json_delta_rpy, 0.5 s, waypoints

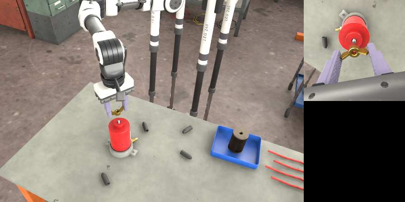R 792 164 206, -1 0 -100, 93 -37 -1, 47. Camera 1217 595 808, -60 -41 -68, -58 81 2

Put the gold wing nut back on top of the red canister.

{"arm": {"position": {"x": -0.7, "y": -0.2, "z": -33.3}, "rotation": {"roll": 0.1, "pitch": -0.1, "yaw": -0.2}, "grip": 0.33}}
